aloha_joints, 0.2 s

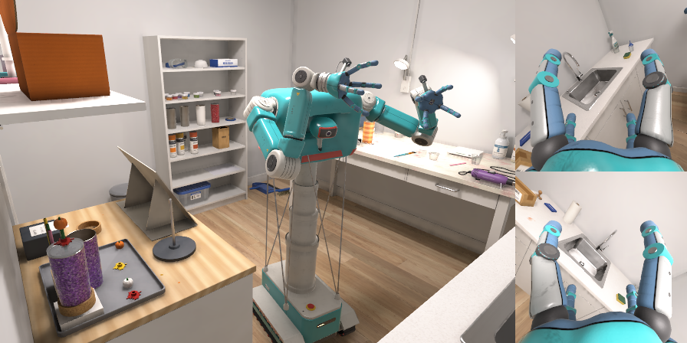R joints 59 19 1 131 28 -94 112, 494 -149 566, 89 44 -7, 44 -90 -4, 126, tips 0 -73 123, 72 0 123, 0 72 123, -72 0 123. L joints 41 51 -8 133 -130 56 -41, 489 178 490, 79 -61 -7, -55 -76 34, 126, tips 0 73 123, 73 0 123, 0 -73 123, -73 0 123. Torso joints 471. Base. Camera 1242 -901 674, -84 43 -34, 46 89 1
[0.708, 0.886, -0.137, 2.313, -2.278, 0.977, -0.713, 1.00, 0.000, 0.073, 0.123, 0.073, 0.000, 0.123, 0.000, -0.073, 0.123, -0.073, 0.000, 0.123, 1.022, 0.327, 0.025, 2.287, 0.494, -1.645, 1.946, 1.00, 0.000, -0.073, 0.123, 0.072, 0.000, 0.123, 0.000, 0.072, 0.123, -0.072, 0.000, 0.123, 0.471, 0.000, 0.000, 0.000]

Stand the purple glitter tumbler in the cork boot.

[0.701, 0.889, -0.131, 2.316, -2.275, 0.974, -0.714, 1.00, 0.000, 0.073, 0.123, 0.073, 0.000, 0.123, 0.000, -0.073, 0.123, -0.073, 0.000, 0.123, 1.026, 0.326, 0.021, 2.292, 0.491, -1.651, 1.950, 1.00, 0.000, -0.073, 0.123, 0.072, 0.000, 0.123, 0.000, 0.072, 0.123, -0.072, 0.000, 0.123, 0.471, 0.019, -0.001, -0.071]
